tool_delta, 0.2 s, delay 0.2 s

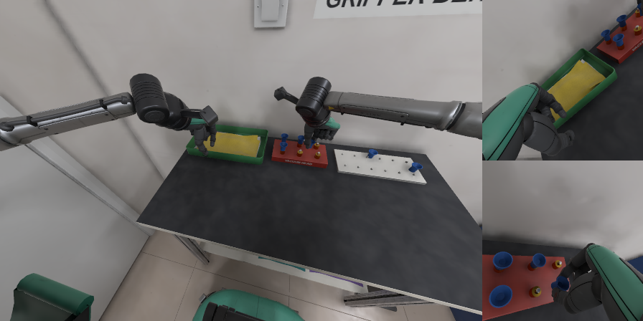R 214 361 407, 0 100 -1, 76 1 65, 3, tips 16 33 124, 16 56 125, 7 45 62, -10 42 56, -22 42 51. L -112 317 358, 0 100 0, -36 0 -93, 12, tips 15 -27 124, 15 -66 126, 6 -43 74, -10 -40 66, -21 -39 60. Base. Head 14 35. Camera 446, -4 73 68, 100 5 0

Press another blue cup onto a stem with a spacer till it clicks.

R517485510500500500497t501509497i502490496m500500500r500500500l500500500 L500500500500500500501t500500500i500500499m500500500r500500499l500500500 B500500500
